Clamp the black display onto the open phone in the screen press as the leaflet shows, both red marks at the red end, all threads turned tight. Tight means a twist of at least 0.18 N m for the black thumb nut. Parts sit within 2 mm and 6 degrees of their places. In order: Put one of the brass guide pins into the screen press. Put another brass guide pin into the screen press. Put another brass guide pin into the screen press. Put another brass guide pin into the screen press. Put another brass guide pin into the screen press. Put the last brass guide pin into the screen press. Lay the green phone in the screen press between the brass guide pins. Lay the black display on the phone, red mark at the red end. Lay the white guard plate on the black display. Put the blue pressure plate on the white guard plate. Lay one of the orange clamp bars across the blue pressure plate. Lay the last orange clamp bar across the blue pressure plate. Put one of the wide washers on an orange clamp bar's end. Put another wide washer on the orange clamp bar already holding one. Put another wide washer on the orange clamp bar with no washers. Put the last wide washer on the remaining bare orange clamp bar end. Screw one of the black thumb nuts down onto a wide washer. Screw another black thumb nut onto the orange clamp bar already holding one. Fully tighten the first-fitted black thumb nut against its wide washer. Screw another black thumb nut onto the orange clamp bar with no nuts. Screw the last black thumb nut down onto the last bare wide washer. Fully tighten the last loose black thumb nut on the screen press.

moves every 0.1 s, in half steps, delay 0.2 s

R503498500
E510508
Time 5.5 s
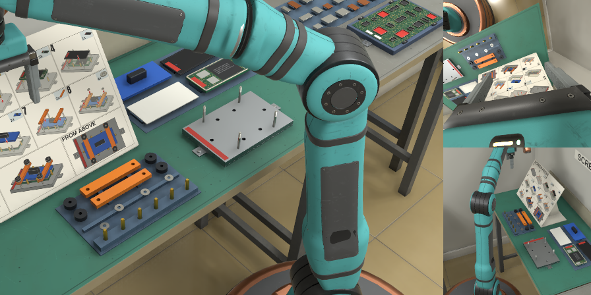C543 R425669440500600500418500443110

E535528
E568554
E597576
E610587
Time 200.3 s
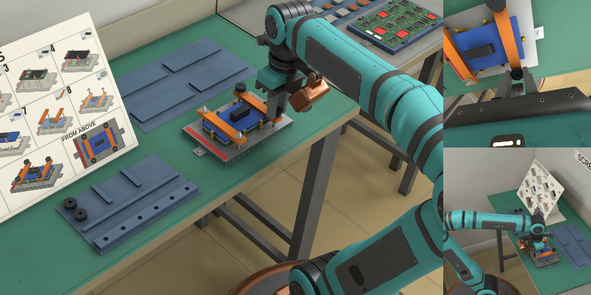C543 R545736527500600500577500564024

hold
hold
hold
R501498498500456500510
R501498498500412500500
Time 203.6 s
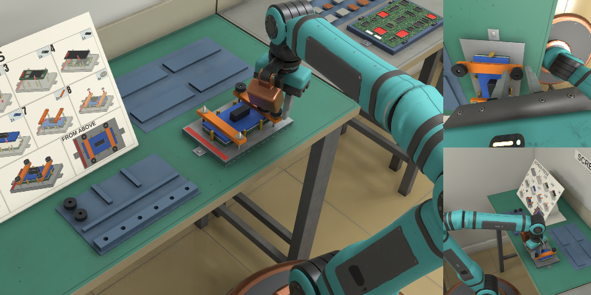C543 R545736527500600500591500458034

hold
R500498500500496500485
hold
hold
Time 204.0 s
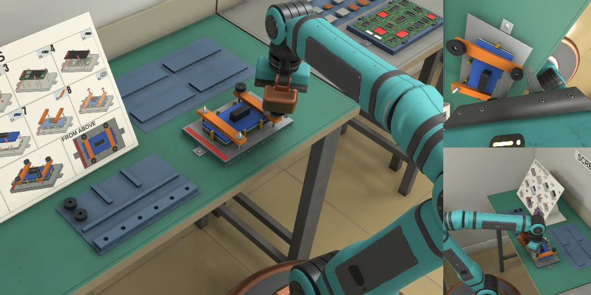C543 R545736527499600500599501487034

hold
hold
hold
R502498498500508500494
R502498498500544500500
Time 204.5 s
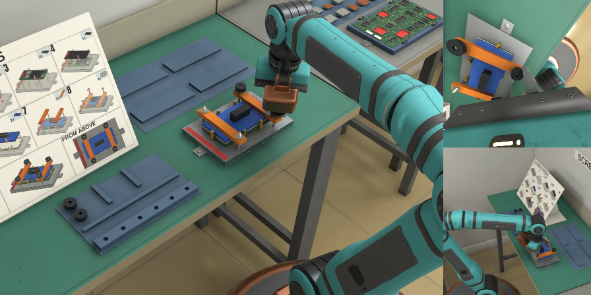C543 R545736527500600500599500487024

R502498500500584500500
R502498500500616500500
R502498499500630500500
R502498499500634500500
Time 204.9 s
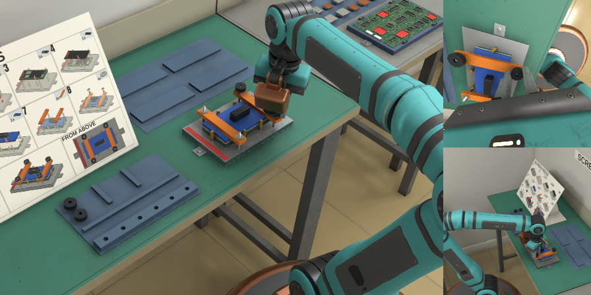C543 R545736527499600500591501459024

R502498499500634500500
R501498498500634500500
R503498499500634500500
R502498499500634500500
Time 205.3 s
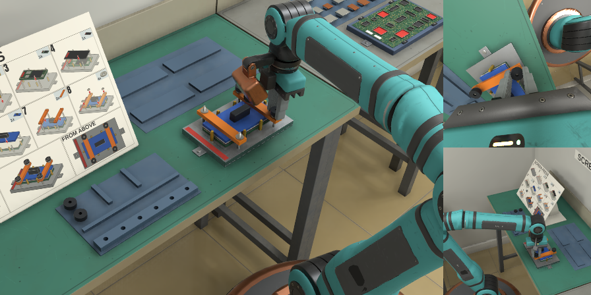C543 R545736527500600500537500407024

R502498498500634500500
R502498498500636500500
R502498499500636500500
R502498499498636501500
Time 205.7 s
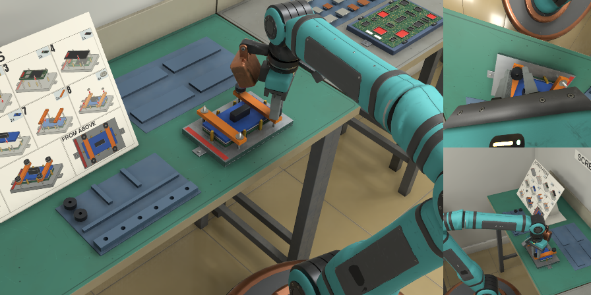C543 R545736527500600500461500408024

R502498499498634501500
R501498498500634500500
R501498498500634500500
R502498499500634500500
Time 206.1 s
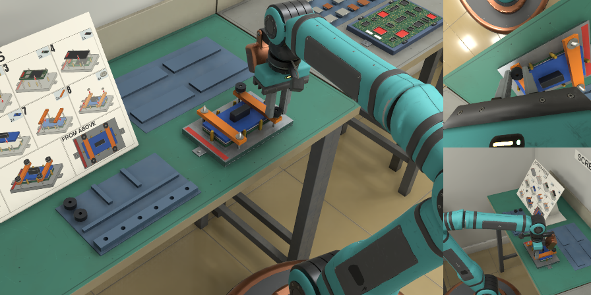C543 R545736528500600500407500464024

R502498498500634500500
R502498498500634500500
R501498497500634500500
R501498497500634500500
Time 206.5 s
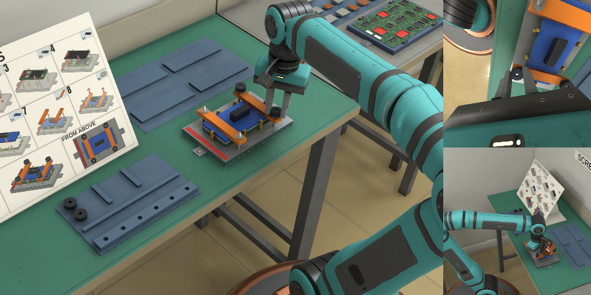C543 R545736528500600500408500540024

R502498499500632500500
R501498498500632500500
R501498498500634500500
R501498498501634498500
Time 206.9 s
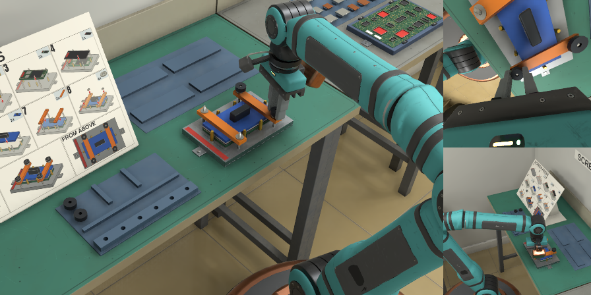C543 R545736527499600500463500593024

R500498498500634500500
R502498498500634500500
R502498499500626500500
R502498499498590501500
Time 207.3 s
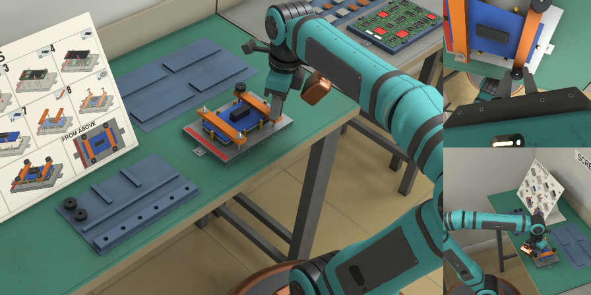C543 R545736527500600500540500592024

R502498499498548501500
hold
hold
R501498498500502500500
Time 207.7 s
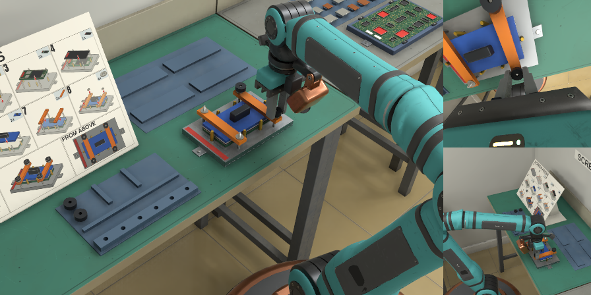C543 R545736527500600500578500562024

hold
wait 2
R501498498500456500510
R501498498500412500500
R501498498500380500500
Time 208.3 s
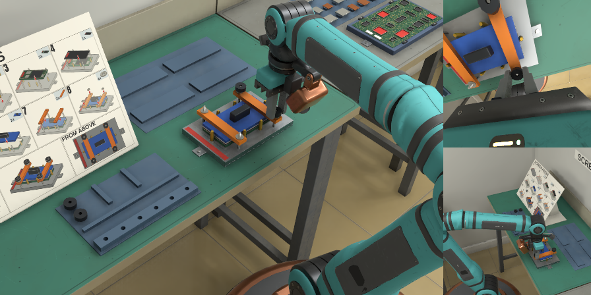C543 R545736527500600500579500561024

R500500500500370500500
R500500500500366500500
R500500500500366500500
R502498500500366500500
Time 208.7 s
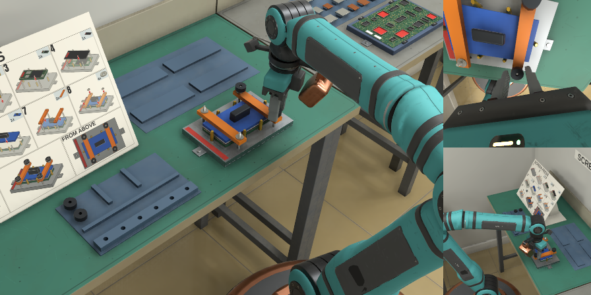C543 R545736527500600500533500595034

R502498498502366500500
R501498498502366501500
R501498498500366500500
R500498500500366500500
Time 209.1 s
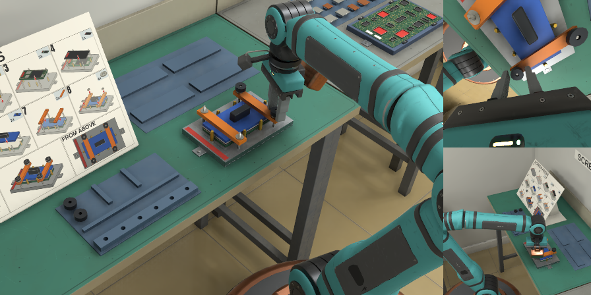C543 R545736527500600500456500590034

R500498500500366500500
R500498500500366500500
R502498499500366500500
R502500500500368500500
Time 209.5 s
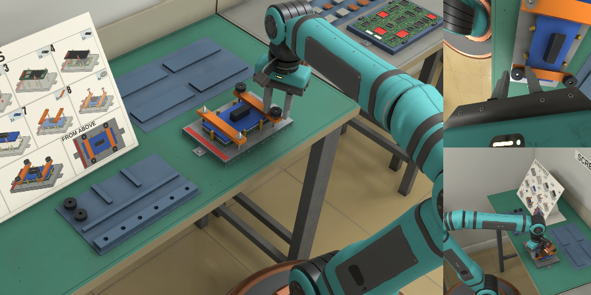C543 R545736527500600500405500532034

R502500498500368502500
R501500498501366502500
R501498498502366501500
R500498500500366500500
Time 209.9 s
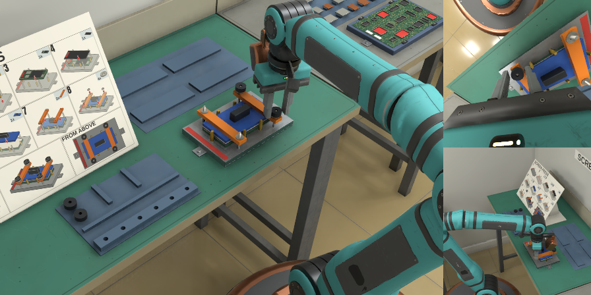C543 R545736527500600500410500456034

R500498500500366500500
R500498500500366500500
R502498499500366500500
R502498498500366500500
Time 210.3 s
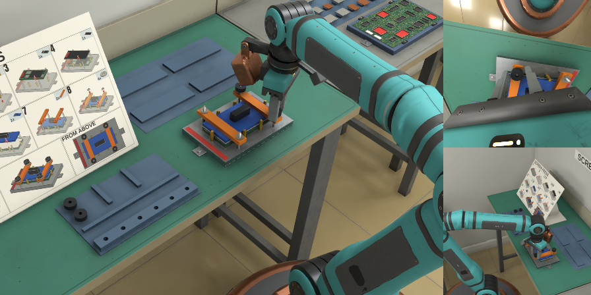C543 R545736527500600500468500405034

R500498500500366500500
R500500500500366500500
R500500500500368500500
R501500498500368500500
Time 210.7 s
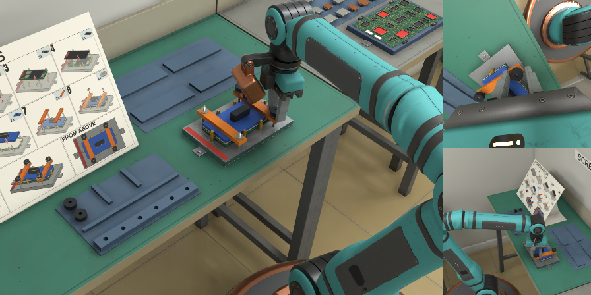C543 R545736527500600500544500410034

R502498499500374500500
R502498499499410498500
R500498500499452498500
hold
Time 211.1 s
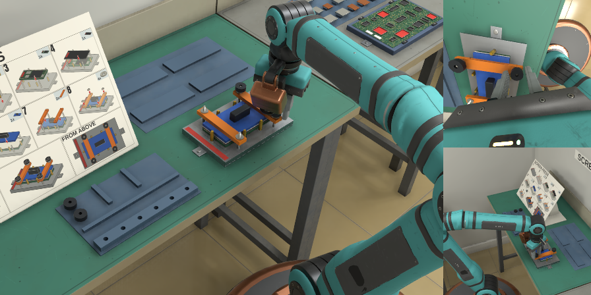C543 R545736527499600500594501467034

R500498500500496500483
hold
hold
hold
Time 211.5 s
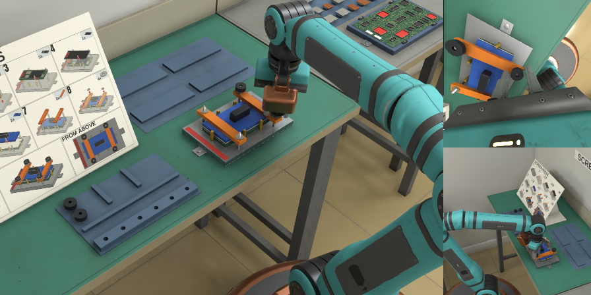C543 R545736527500600500599500487024

R502498498500508500492
R502498498500544500500
R502498498500588500500
R502498498500620500500
R502498499500634500500
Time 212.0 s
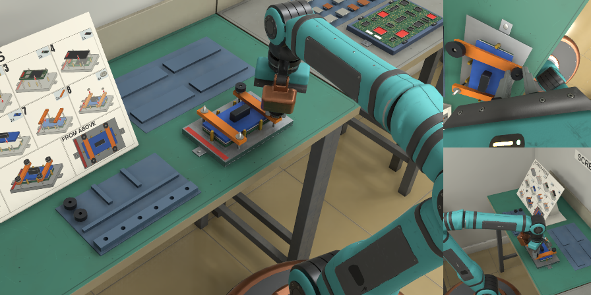C543 R545736527500600500598500481024

R502498499500636500500
R502498499501638502500
R501498498500638500500
R501498498500638500500
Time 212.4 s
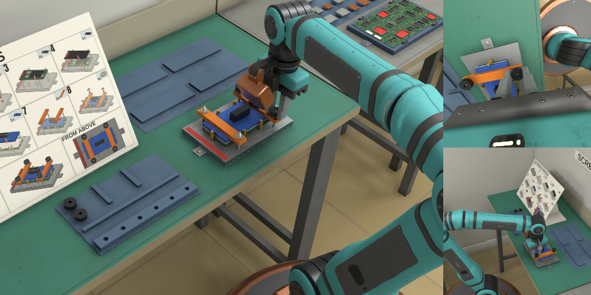C543 R545736527500600500560500420024

R502498499500638500500
R502498498500638500500
R502498498500638500500
R502498499500638500500
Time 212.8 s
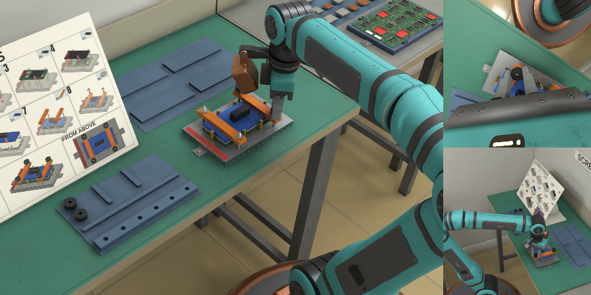C543 R545736527500600500484500401024

R502498499500638500500
R501498499500638500500
R501498498500638500500
R501498498500638500500
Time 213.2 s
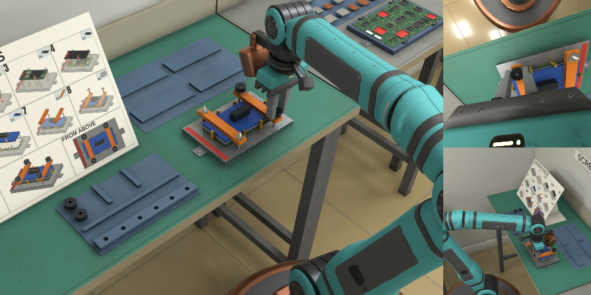C543 R545736527500600500418500443024

R502498498500638500500
R502498498500638500500
R502498500500640500500
R502498499500642500500
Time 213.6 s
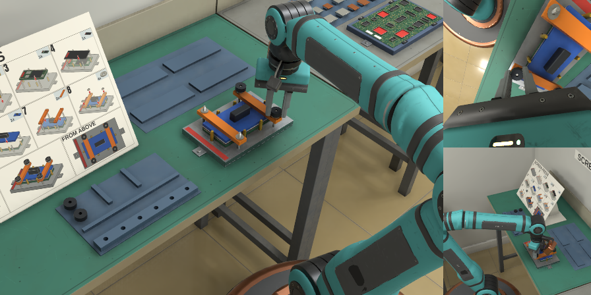C543 R545736527499600500402499519024

R502498499499642498500
R501500499499640499500
R501500498498638499500
R503500499500636500500
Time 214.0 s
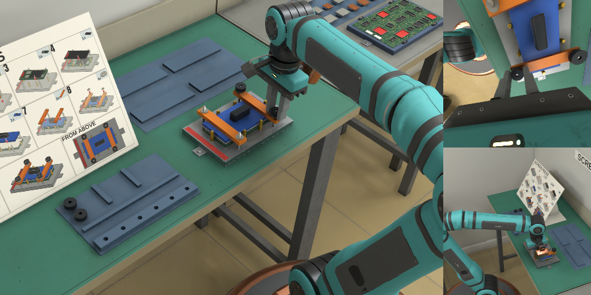C543 R545736527499600501447499584025

R502500498500630500500
R502498498500614500500
R500498498498576500500
hold
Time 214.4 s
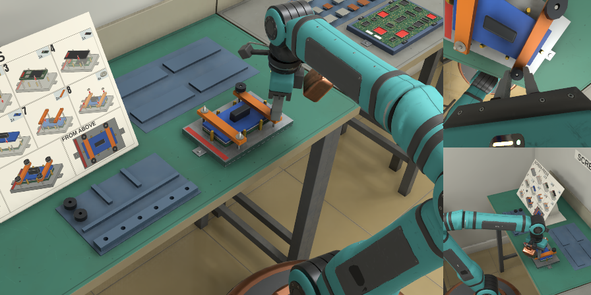C543 R545736527500600501522499598025

R500498500
R502498499500506500500
hold
hold
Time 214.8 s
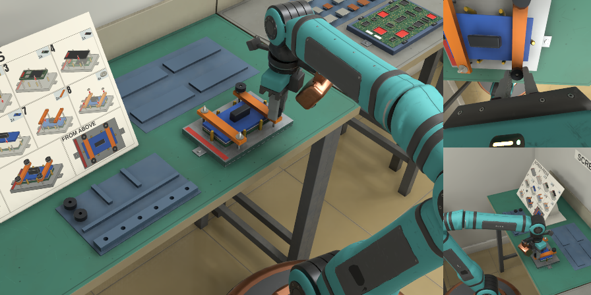C543 R545736527500600500552500586024

hold
R502498499500540500500
R502498499500572500500
R500498500500568500500
R500498500500540500500
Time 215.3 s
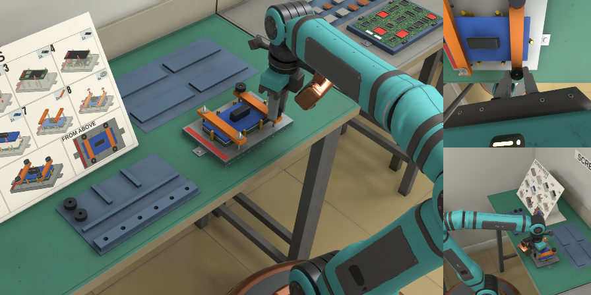C543 R545736527500600500561500580025

hold
hold
hold
hold
